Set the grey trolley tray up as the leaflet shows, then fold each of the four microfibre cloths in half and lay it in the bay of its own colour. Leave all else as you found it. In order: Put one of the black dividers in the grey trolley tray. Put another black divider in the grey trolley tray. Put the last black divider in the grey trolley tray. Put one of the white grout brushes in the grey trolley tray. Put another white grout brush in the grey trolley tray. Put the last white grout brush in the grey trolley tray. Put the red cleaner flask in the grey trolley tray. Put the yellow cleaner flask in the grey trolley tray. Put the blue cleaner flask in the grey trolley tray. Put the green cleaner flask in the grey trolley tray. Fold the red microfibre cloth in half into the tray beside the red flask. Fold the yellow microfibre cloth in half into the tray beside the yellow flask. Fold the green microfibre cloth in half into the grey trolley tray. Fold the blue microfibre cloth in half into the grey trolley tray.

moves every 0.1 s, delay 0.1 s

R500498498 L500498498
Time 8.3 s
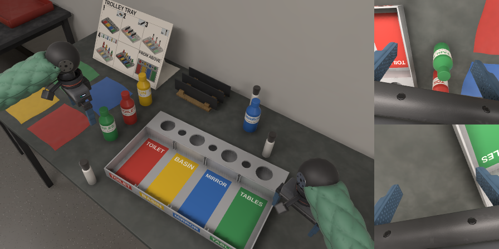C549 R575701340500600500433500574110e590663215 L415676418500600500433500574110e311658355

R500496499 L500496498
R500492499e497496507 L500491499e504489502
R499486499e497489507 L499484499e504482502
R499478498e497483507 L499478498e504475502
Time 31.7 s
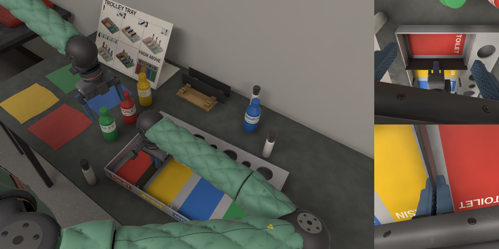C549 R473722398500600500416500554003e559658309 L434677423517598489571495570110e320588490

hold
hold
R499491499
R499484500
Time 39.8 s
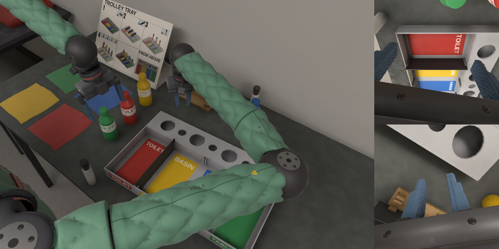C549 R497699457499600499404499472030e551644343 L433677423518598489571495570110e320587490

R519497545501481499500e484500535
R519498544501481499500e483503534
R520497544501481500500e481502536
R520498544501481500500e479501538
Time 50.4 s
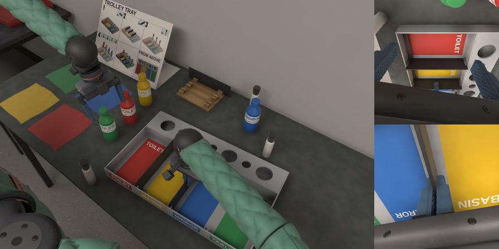C549 R501722380500600500416500554003e560652270 L434677423517598489571495570110e320588490

R498497500
R498496500
R498495500
hold
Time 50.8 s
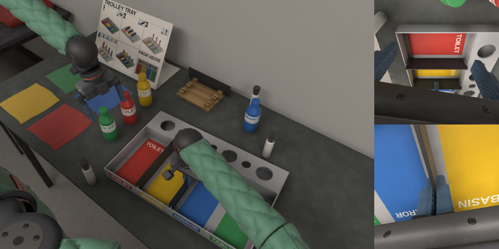C549 R501721380500600500416500554003e560652270 L434677423517598489571495570110e320588490

hold
hold
R499500500
R499502500
R499502499
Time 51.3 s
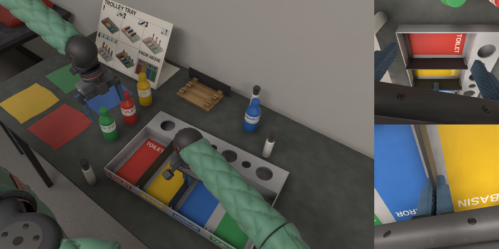C549 R501721380500600500416500554003e560652270 L434677423517598489571495570110e320588490

R499502499
hold
hold
R498501500500500500527
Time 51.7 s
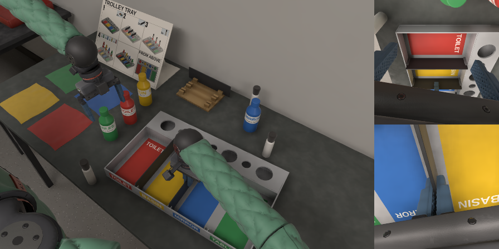C549 R501722380500600500416500554003e560652270 L434677423518598489571495570110e320588490

hold
hold
hold
hold
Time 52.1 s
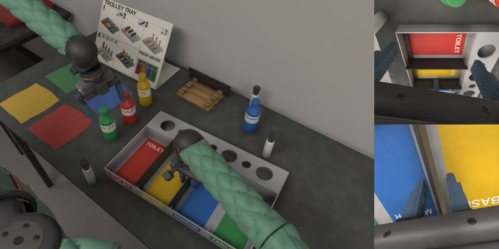C549 R501722380500600500416500554030e560653270 L434677423517598489571495570110e320588490

hold
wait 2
R499490500
R499480500
R499469500
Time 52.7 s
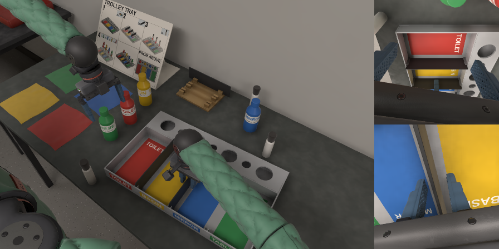C549 R501720380500600500416500554030e560651270 L434677423517598489571495570110e320588490

R499463500e501486504
R499459504e502484508
R500462509e502487514
R501472517499495500500e504490521
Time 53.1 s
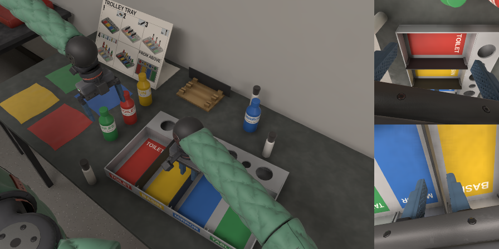C549 R501705381500600500416500554030e560645271 L434677423517598489571495570110e320588490

R502483524500489500500e503496528
R503490534500484499500e503499539
R504494543500482499500
R504496547500482500500
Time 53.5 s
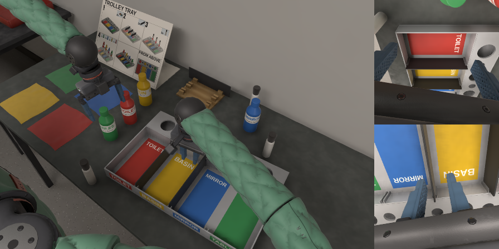C549 R502699393500600500408500539030e562643285 L434677423517598489571495570110e320588490

R504495548500482500500
R504495547500482500500
R505496546501482500500e496499547
R505496548501482499500e495499547
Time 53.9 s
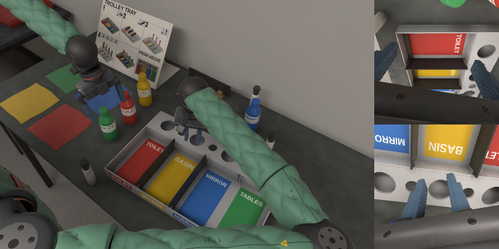C549 R505698413500600499401500513030e561643303 L434677423517598489571495570110e320588490

R505495547501482499500e494498545
R505494548501482500500
R505496547500482500500
R505495547500482499500
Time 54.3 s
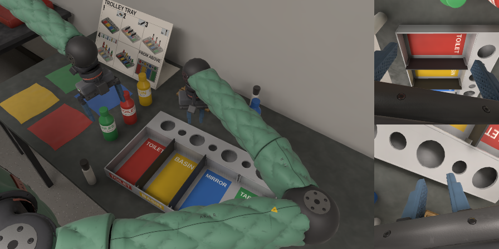C549 R507696434499600500401499486030e558642321 L434677423517598489571495570110e319588490

R505496546501482499500
R505496546501482500500
R505496547501481500500e485498544
R505496547501482499500
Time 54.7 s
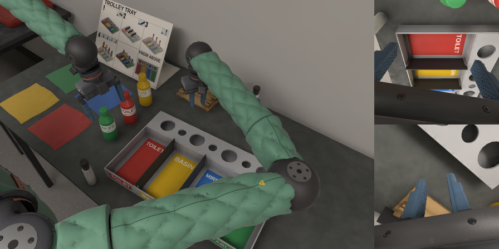C549 R510695454499600499408499461030e553642338 L434677423518598489571495570110e319588490

R506495547501482499500
R506496541501482500500
R506498535501482500500
R507500534501486499500
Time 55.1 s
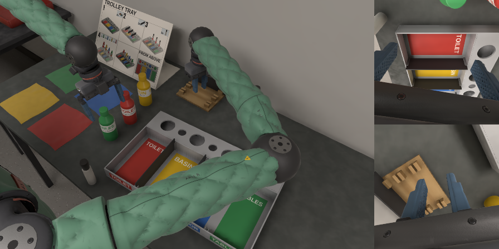C549 R512694472499600499422499438030e547641352 L433677423518598489571495570110e319588490

R509500537501491499500e479502538
R511502540501494499500e477501538
R512505541501495500500e474504541
R514509541500495500500e471508541
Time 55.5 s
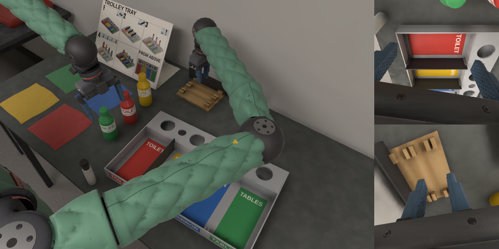C549 R516695489500600500431500427030e539641366 L433677423518598489571495570110e320587490

R515508540501495499500e470506540
R514512535501495499500
R513515530501495499500
R509518521
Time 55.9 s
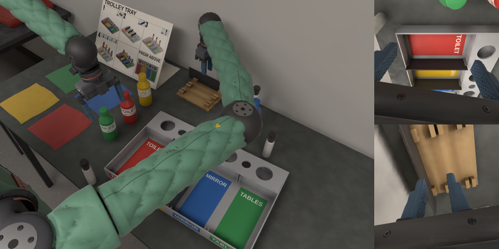C549 R522700506500600499437499422030e528643380 L433677423518598489571495570110e319588490

R506521511501499500500
R503524504
R502523500
R500523499e489513510
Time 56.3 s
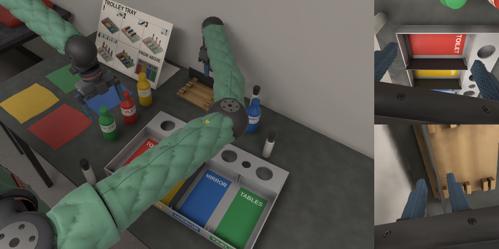C549 R524710511500600500439499421030e525649383 L433677423518598489571495570110e320588490

R500523498
R500517499
R500515498
R500507498
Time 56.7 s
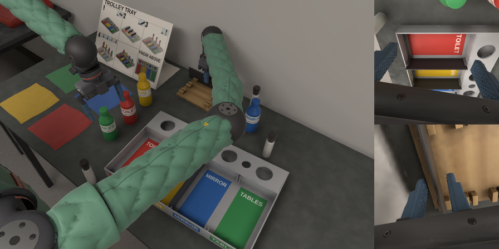C549 R524719511500600500439500421030e524652384 L433677423518598489571495570110e320587490

R500501498
hold
hold
hold
hold
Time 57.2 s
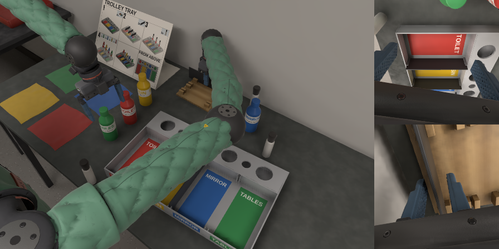C549 R524720511500600500439500421030e524653384 L433677423518598489571495570110e320587490

R501498498
R501498497
hold
hold
hold
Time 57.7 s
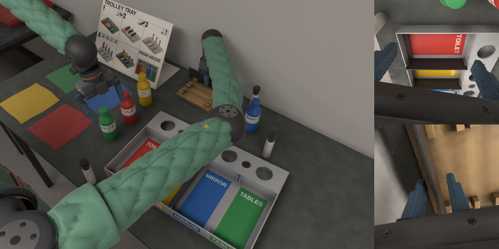C549 R524720510500600500439500421030e524653383 L433677423518598489571495570110e320587490

R500498499500500500470
hold
hold
hold
hold
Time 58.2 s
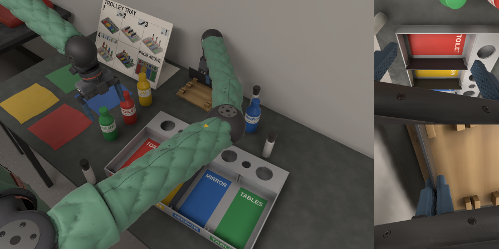C549 R524720510500600500439500421003e524652383 L433677423518598489571495570110e320587490

hold
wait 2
R500492498
R499485498
R499476498
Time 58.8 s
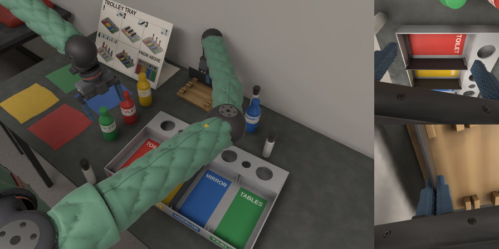C549 R524718510500600500439500421003e525651383 L433677423518598489571495570110e320587490

R499472498
R500470498
R499470497e494489508
R497472490500501500500e501487499
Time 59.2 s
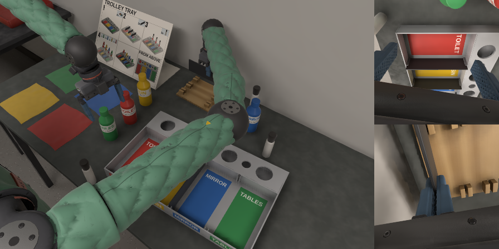C549 R524706510500600500439500421003e526646382 L433677423518598489571495570110e320587490

R493474480500502500500e509490490
R489478467500504500500
R484479458500505500500
R483483454500506501500
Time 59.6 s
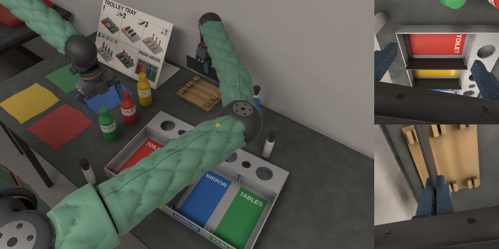C549 R519697498501600501435501424003e535641372 L433677423518598489571495570110e320587490

R483484453499506501500e521497469
R486486451499505501500
R489488451499505501500
R495492453499510501500
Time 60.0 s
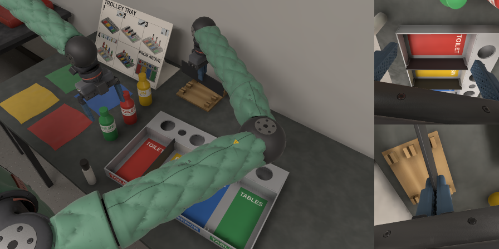C549 R513692479501600501429501430003e545639356 L433677423518598489571495570110e319588490

R500496456499515501500
R504499455500517500500
R506500451500517500500e516502462
R508501448500517500500
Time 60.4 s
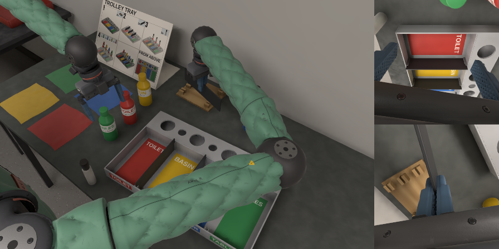C549 R514691460501600500415501448003e553640339 L434677423518598488571495570110e319588490

R508500447500517501500
R507501448499516501500
R507500449499516501500
R507501450499517500500e509503457
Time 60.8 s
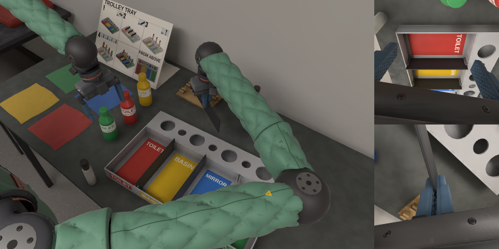C549 R518692438500600500405500469003e559641319 L434677423518598489571495570110e320587490

R507501449500517500500e507500457
R507501449500517500500
R507501448499517500500
R507499448499517500500
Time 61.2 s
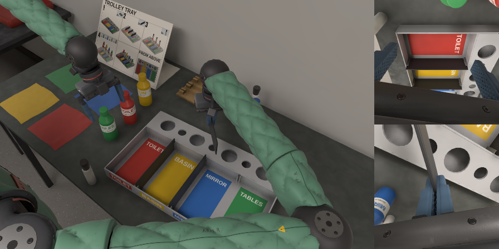C549 R521693417501600500400501494003e562641297 L434677423518598489571495570110e320588490

R506500450500516501500
R507501449500516501500
R506500449499516500500
R506500449499517500500e494499452
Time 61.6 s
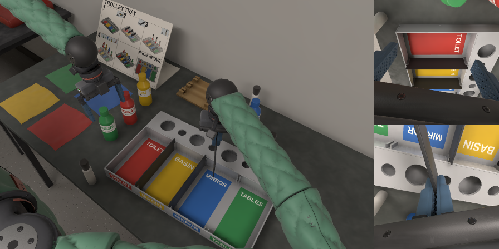C549 R524694395500600500402500518003e561642275 L434677423518598489571495570110e320588490

R506499451500517500500e492498451
R507500450500516500500e490497449
R506501450499516500500
R505500458499517500500
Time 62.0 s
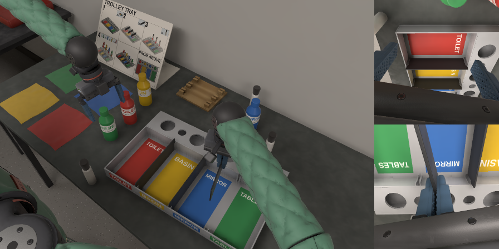C549 R527695375500600500409500541003e556640252 L434677423517598489571495570110e319588490

R503501467500516500500
R502506476500509500500
R502509482
R501513489
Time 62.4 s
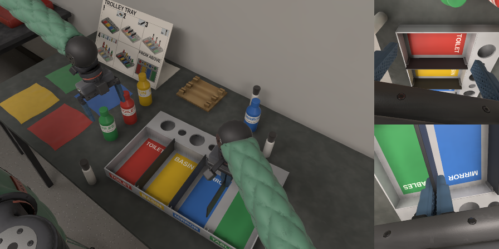C549 R529697363500600500416500554003e552641239 L434677423518598489571495570110e319588490

R500516493
R499519497
R498519499
R498514500
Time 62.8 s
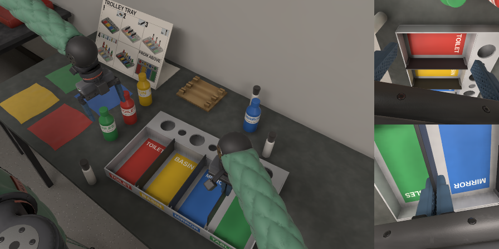C549 R529705362500600500416500554003e551643238 L434677423517598489571495570110e319588490

R498510500
R499505500
hold
hold
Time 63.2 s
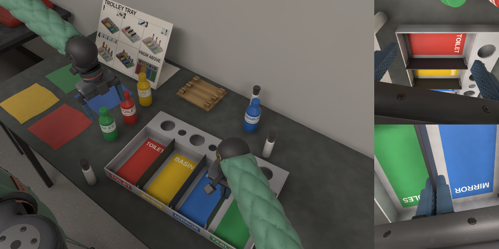C549 R529709362500600500416500554003e551644238 L434677423517598489571495570110e319588490

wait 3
R498498501
R497498501
hold
hold
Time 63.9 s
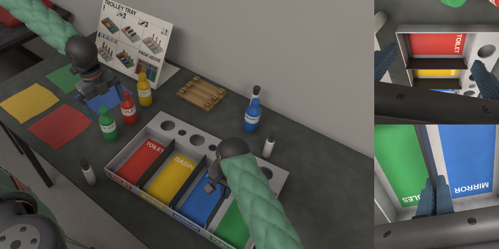C549 R529709362500600500416500554003e551644238 L434677423517598489571495570110e319588490

hold
R499500500
R499502500
R499504500
R499505499
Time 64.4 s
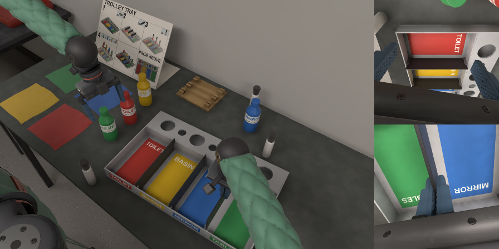C549 R529710362500600500416500554003e551644238 L434677423517598489571495570110e319588490

R499506499
R499506500
R498508500
R498510500
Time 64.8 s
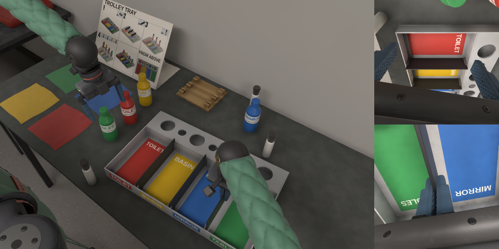C549 R529713362500600500416500554003e551645239 L434677423517598489571495570110e319588490

R498511500
R499511500
R499511500
R499510500
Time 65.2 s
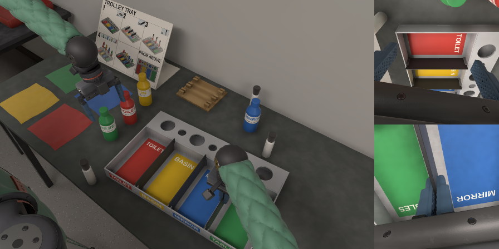C549 R529718362500600500416500554003e552646239 L434677423517598489571495570110e319588490

R498507500
R498504500
R498503500
R499503500
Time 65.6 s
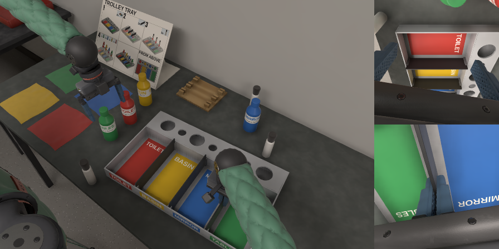C549 R529722362500600500416500554003e552647239 L434677423517598489571495570110e319588490

R499503500
R499504500
hold
hold
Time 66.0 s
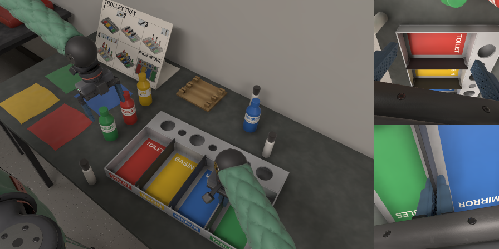C549 R529722362500600500416500554003e552647239 L434677423518598489571495570110e319588490

R499504500500500500537
hold
hold
R498501500
hold
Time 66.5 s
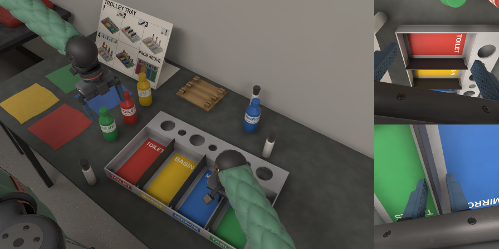C549 R529723362500600500416500554040e552648240 L434677423517598489571495570110e319588490

hold
hold
hold
hold
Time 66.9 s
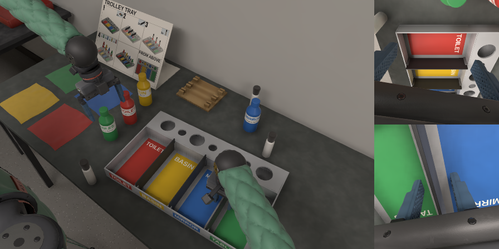C549 R529723362500600500416500554040e552648240 L434677423518598489571495570110e319588490

R499490500500500500520
R499480500
R499470500
R499465499
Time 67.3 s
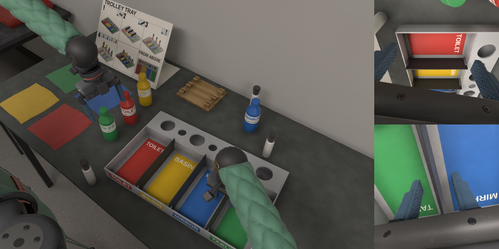C549 R529716362500600500416500554060e551646239 L434677423517598489571495570110e319588490

R499461500
R500461502e502490504 Le504502501
R504465507
R510469514
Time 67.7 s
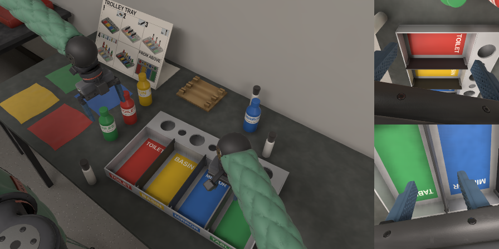C549 R530701363500600500416500554060e552642239 L434677423517598489571495570110e319588490

R518480524
R525489531
R529495535
R529497536e512499538
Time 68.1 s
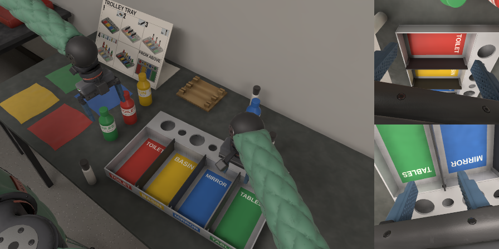C549 R540696375499600500416500554060e556642250 L434677423517598489571495570110e319588490

R529497537
R529497536
R529497536
R530498537
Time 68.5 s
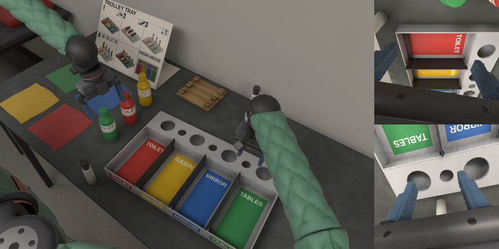C549 R553695391499600500416500554060e559642265 L434677423517598489571495570110e319589490

R529498537
R530498537e505501540
R529498536e504499541 Le504502502
R528497535e503498542
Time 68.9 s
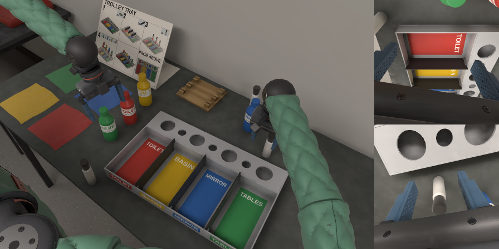C549 R566695406499600500416499554060e561641280 L434677423518598489571495570110e320587490

R524499530
R518496522
R509498511
R502498503
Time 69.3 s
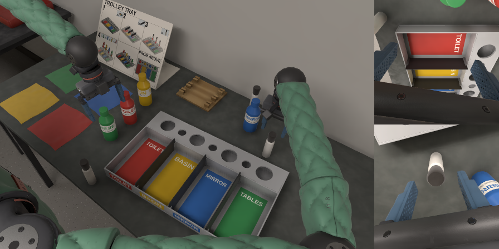C549 R574695416499600500416500554060e562642290 L434677423517598489571495570110e319588490

hold
hold
R498504500
R499511500
